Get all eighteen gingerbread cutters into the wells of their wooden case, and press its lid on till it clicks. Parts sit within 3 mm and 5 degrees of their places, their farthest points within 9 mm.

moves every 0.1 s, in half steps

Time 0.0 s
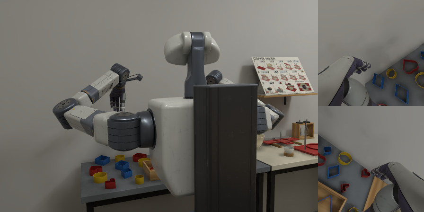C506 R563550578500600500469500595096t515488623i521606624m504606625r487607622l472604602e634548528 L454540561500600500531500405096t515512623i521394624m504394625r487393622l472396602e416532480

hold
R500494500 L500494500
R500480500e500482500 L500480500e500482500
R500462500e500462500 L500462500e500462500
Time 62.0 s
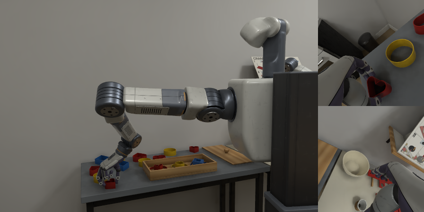C506 R668536590500600500493500600096t515488623i521606624m504606625r487607622l472604602e724534523 L446614507500600500596500528041t515482624i524426625m506427625r490460564l479461558e465517447

L502460501t501491499i499505500m500505499r500500497
L503440502500502500500r500500497l501500498
L518430513500508500500l500500498
L540432530500516500500r500500497l500500498
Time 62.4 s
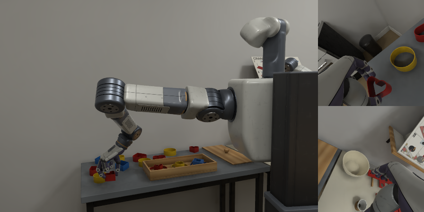C506 R668536590500600500493500600096t515488623i521606624m504606625r487607622l472604602e724534523 L448603508500600500597500526040t515482624i524426626m506428625r490460561l479460555e466513443

L568448552500526500500
L593470569498534499500r500499497l500499498
L610490581498540499500
L615500584500542500500
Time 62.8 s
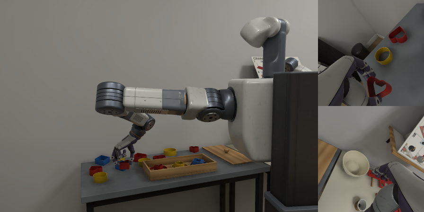C506 R668536590500600500493500600096t515488623i521606624m504606625r487607622l472604602e724534523 L464596520500600500600500505040t515482624i524426626m506428625r490459558l479459553e464517448

L615506584500542500500r499499498l500499498
L616510585501544498500
L611512582501542498500
L601512575500538500500t500491499r500498499e512564588
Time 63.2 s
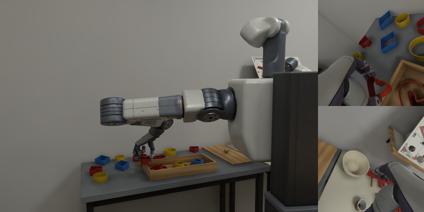C506 R668536590500600500493500600096t515488623i521606624m504606625r487607622l472604602e724534524 L487597537500600500597500475040t515482624i524426626m506428625r490458556l478458551e464531465

L582512561500530500500e514546575
L550508537500518500500
L523506516501508498500
L508502503501504498500
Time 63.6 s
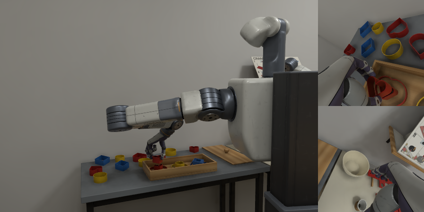C506 R668536590500600500493500600096t515488623i521606624m504606625r487607622l472604602e724534523 L499599546500600500592500461040t515482624i524427626m506428625r490457556l478458551e466538476

hold
hold
hold
L500510500500498500500
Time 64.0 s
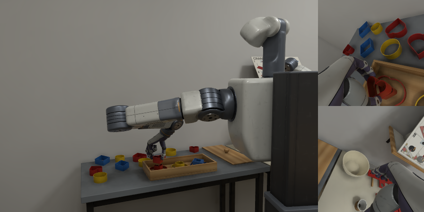C506 R668536590500600500493500600096t515488623i521606624m504606625r487607622l472604602e724534523 L499599546500600500592500460040t515482624i524427626m506428625r490457556l478458551e466538476

L500520500
L500530500500498500500
L500534500
L500536500
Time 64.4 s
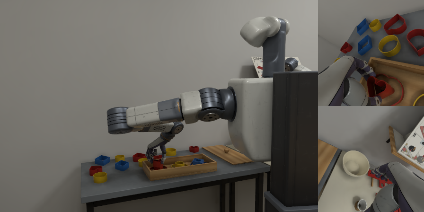C506 R668536590500600500493500600096t515488623i521606624m504606625r487607622l472604602e724534523 L499605546500600500592500461040t515482624i524427626m506428625r490457556l478458551e466540477

L500534500
L500528500
L500522500
L500512500
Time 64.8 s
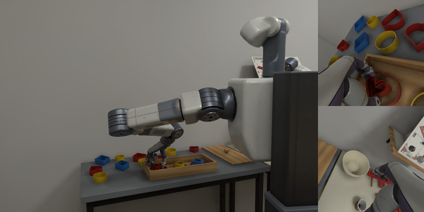C506 R668536590500600500493500600096t515488623i521606624m504606625r487607622l472604602e724534523 L499611546500600500592500461040t515482624i524427626m506428625r490457556l478458551e467542477

L500508500
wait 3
L500502500t501496500i500502500m500502500
Lt500501500i500501500m500501500
Lt500502500i500498500m500498500
L500500500t500504500i500496500m500496500
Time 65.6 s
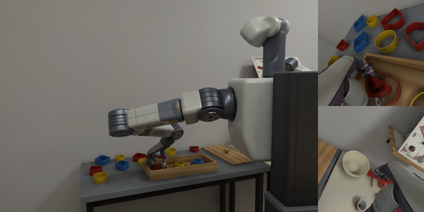C506 R668536590500600500493500600096t515488623i521606624m504606625r487607622l472604602e724534523 L499611546500600500592500461043t515485625i524425626m506427625r490457556l478458551e467542477

Lt500509500i500488500m500487500r500501502l500501501
L500496500t500516500i500482500m500481500r500504504l501503503
L500486500t500512500r500501505l501502505
L500472500i500493499r500501503
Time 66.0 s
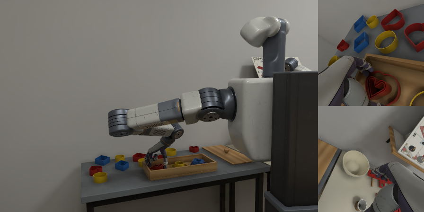C506 R668536590500600500493500600096t515488623i521606624m504606625r487607622l472604602e724534523 L500610546500600500592500461075t515499625i524408626m507410626r490459560l479461555e467542477

L497458501m500494499r500499505l500500502
L493448507m500498500l500500502
L474452523
L452464542500502500500m500501500r500500502l500500502
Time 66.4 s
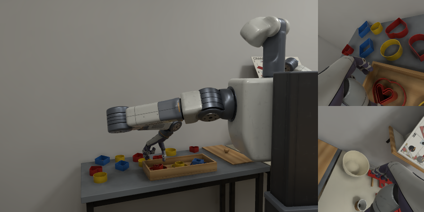C506 R668536590500600500493500600096t515488623i521606624m504606625r487607622l472604602e724534523 L496600549500600500592500461078t515500625i524407625m506406625r490459564l478461557e466539476

L426480565
L409494583500504500500r500501501l500500502
L399500590r500501501l501500502
L398502592502504501500
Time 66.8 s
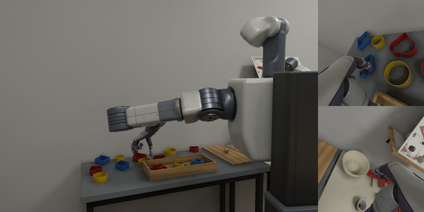C506 R668536590500600500493500600096t515488623i521606624m504606625r487607622l472604602e724534523 L478599565501600499591499459077t515500625i524407625m506407625r490460566l479461559e466538478

L398502592502504501500e512510540
L397508592502504501500e516512550
L396514591502504501500e522518559
L396520591502504501500e529518571
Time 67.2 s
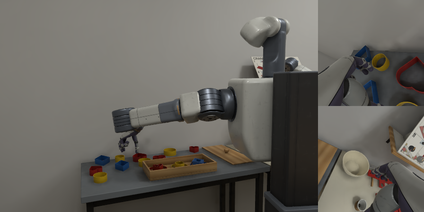C506 R668536590500600500493500600096t515488623i521606624m504606625r487607622l472604602e724534523 L457601583501600499590499457077t515500625i524407625m506407625r490460566l479461560e470541488

L405524585e536522574
L416522576501502503500e542518580
L441518554501502503500
L467512531
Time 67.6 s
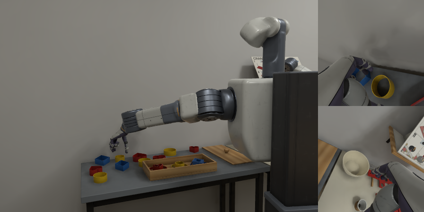C506 R668536590500600500493500600096t515488623i521606624m504606625r487607622l472604602e724534523 L443604596501600499589499455077t515500625i524407625m506407625r490460566l479461560e477544502

L488508511
hold
L500500500502500501500
L500500500
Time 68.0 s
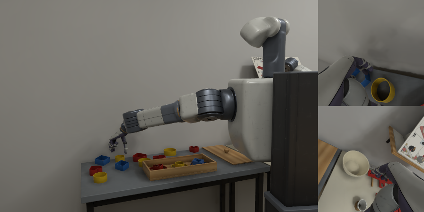C506 R668536590500600500493500600096t515488623i521606624m504606625r487607622l472604602e724534523 L442605597500600500589500455077t515500625i524407625m506407625r490460566l479461560e478545504

hold
L500508500t500496500i500506500m500505500
L500520500
L502532501t500496500i500506500m500505500
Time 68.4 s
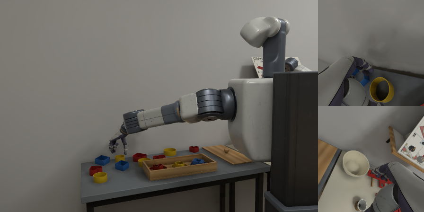C506 R668536590500600500493500600096t515488623i521606624m504606625r487607622l472604602e724534523 L442607597500600500589500455069t515496625i524413625m506411625r490460566l479461560e479545504

L502538501t500496500i500506500m500505500
L502534501t500496500i500506500m500505500
L500526500t500496500i500506500m500505500
L500514500t500496500i500505500m500505500
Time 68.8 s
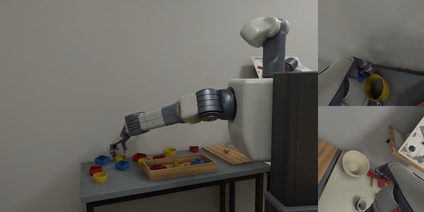C506 R668536590500600500493500600096t515488623i521606624m504606625r487607622l472604602e724534523 L442614597500600500589500455058t515492625i524420625m506417625r490460566l479461560e480548505

L500508500t500496500i500505500m500505500
Lt500496500i500505500m500505500
Lt500501500i499500500m500505500
Lm500505500
Lt500498500i500501500m500501500
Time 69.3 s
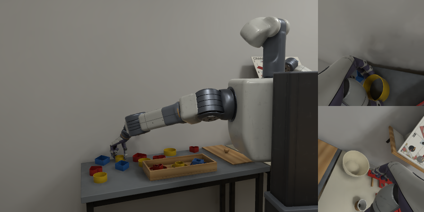C506 R668536590500600500493500600096t515488623i521606624m504606625r487607622l472604602e724534523 L442614597500600500589500455054t515492625i523422625m506423625r490460566l479461560e480549505

Lt500492500i500504500m500501500r500500499l500500499
L500498500t501488499i500505499m500502499r500500497l500500497
L500488500t501490500i500504500l501500497
L500472500i499505500m500505499r500500497
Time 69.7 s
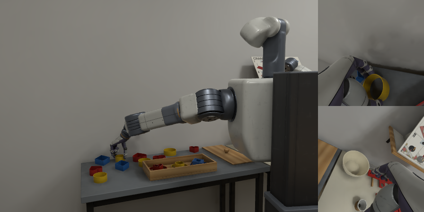C506 R668536590500600500493500600096t515488623i521606624m504606625r487607622l472604602e724534523 L442613597500600500589500455052t515489625i524422625m506423625r490460563l479461557e480548505

L501448498i499506500r500500497l501499497
L507430497500504500500t500491499
L528428488500516500500m500504499r500500497l500500498
L554438474500528500500r500500497l500500498
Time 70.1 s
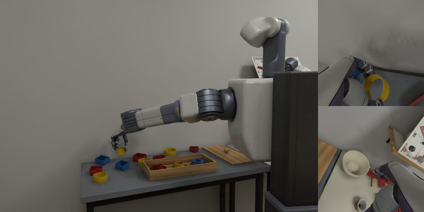C506 R668536590500600500493500600096t515488623i521606624m504606625r487607622l472604602e724534523 L446600596500600500586500449051t515490624i523423626m506423625r490460560l479460554e476544501

L582458459500542500500
L602478451500552500500e459470418
L612494446498558499500i500505499r499499498l500499498
L616500444498560499500
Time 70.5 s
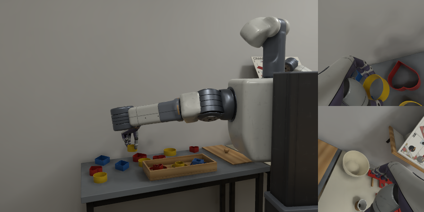C506 R668536590500600500493500600096t515488623i521606624m504606625r487607622l472604602e724534523 L465595586499600500564501423051t515490624i524423626m506424625r490459557l479460552e469539486

L619502444499562497500
L619502444499562497500r500499499l500499499
L618502445499560497500
L618502445498560499500
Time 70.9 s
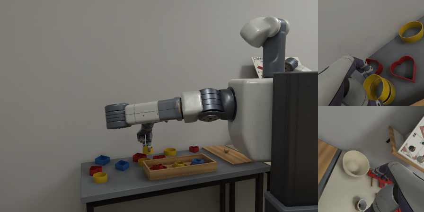C506 R668536590500600500493500600096t515488623i521606624m504606625r487607622l472604602e724534523 L489595575499600500527501404051t515490624i524423625m506424625r490458556l478458551e465535475

L616504444498560499500r500498499
L616506444498560499500
L616510444499560497500
L614512448499560497500
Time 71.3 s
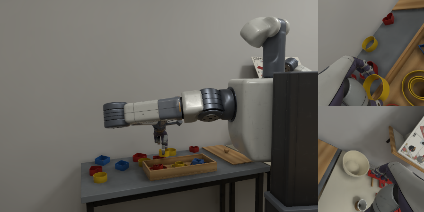C506 R668536590500600500493500600096t515488623i521606624m504606625r487607622l472604602e724534523 L512597564499600500486500401051t515490624i524423625m506424625r490457556l478458551e464533471

L608514449499556497500
L596512457498550499500
L568510469500534500500
L539508483500520500500
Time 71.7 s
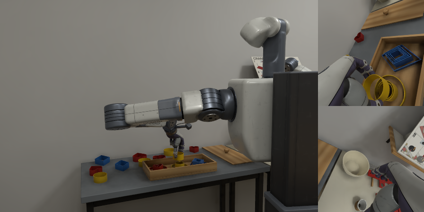C506 R668536590500600500493500600096t515488623i521606624m504606625r487607622l472604602e724534523 L528599556499600500457500410051t515490624i524423625m506424625r490457556l478458551e465535472

L516504491
L504502498
hold
hold
hold
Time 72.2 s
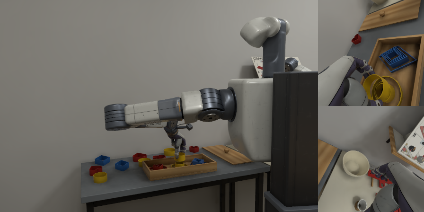C506 R668536590500600500493500600096t515488623i521606624m504606625r487607622l472604602e724534523 L530599555499600500455500411051t515490624i524423625m506424625r490457556l478458551e465536473

L498508499
L497520498
L497532498
L500536500
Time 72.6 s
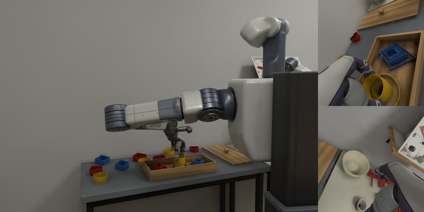C506 R668536590500600500493500600096t515488623i521606624m504606625r487607622l472604602e724534523 L529604555500600500455500410051t515490624i524423625m506424625r490457556l478458551e465537473

L500536500e502504508
L500534500
L499526502
L500520500
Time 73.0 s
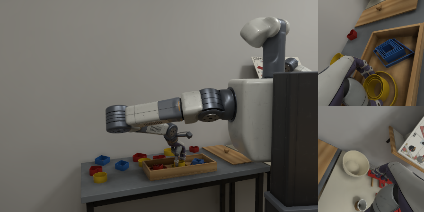C506 R668536590500600500493500600096t515488623i521606624m504606625r487607622l472604602e724534523 L529610555500600500456500410051t515490624i524423625m506424625r490457556l478458551e465538474

L500514500t502490499
L500510500
hold
hold
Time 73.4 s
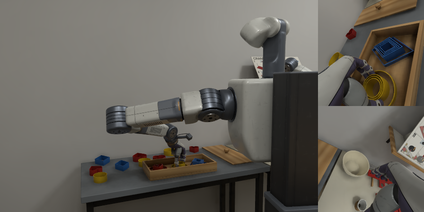C506 R668536590500600500493500600096t515488623i521606624m504606625r487607622l472604602e724534524 L529611555500600500455500410051t516490624i524423625m506424625r490457556l478458551e466539475

hold
Lt500495500i500503500m500502500
L500502500t499500500i500501500m500501500
Lt500502500i500498500m500498500
L500500500t500504500i500496500m500496500
L500498500t500509500i500487500m500486500r500501502l500501501
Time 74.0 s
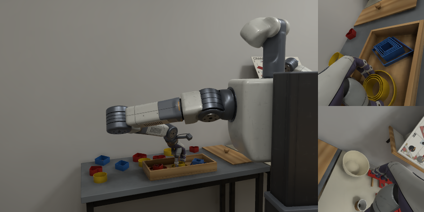C506 R668536590500600500493500600096t515488623i521606624m504606625r487607622l472604602e724534524 L529611555500600500456500410058t515493624i524420625m506420625r490457556l478458551e466539475

L500494500t500509500i500487500m500486500r500504503l501502505
L500486500502502501500t500504500m500490500r500501505l500501504
L500474500502502504500m500497500r500501504l501502504
L502458501502500504500t500498500r500499505l500501504
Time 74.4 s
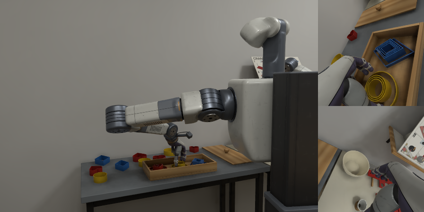C506 R668536590500600500493500600096t515488623i521606624m504606625r487607622l472604602e724534524 L529608555498600501455500411076t515499624i524408625m507408625r490459561l479461556e465538474

L505448506502500504500l501501504
L514452529502504504500r500499503
L525464556503508507500r500500502
L537480591503514507500
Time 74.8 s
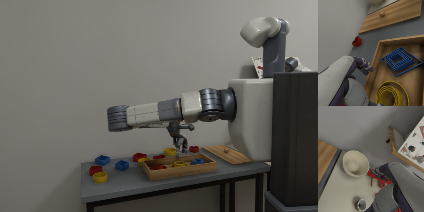C506 R668536590500600500493500600096t515488623i521606624m504606625r487607622l472604602e724534524 L532599563494600503452500412075t515498624i524408625m507408625r490459565l479461559e466538478

L545494611504516508500
L548500621505518506500r500501501
L550500622505518506500
L550498622505518506500e567518607
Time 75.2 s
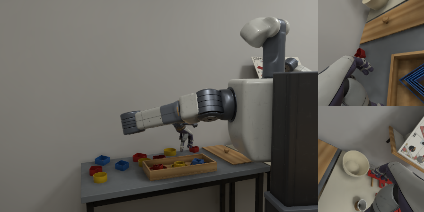C506 R668536590500600500493500600096t515488623i521606624m504606625r487607622l472604602e724534524 L542599587491599506441499419075t515498624i524408625m507408625r490460566l479461559e476546500

L551500620507516507500e572510600
L550504622507516507500
L548510621505518506500
L547514622507518505500
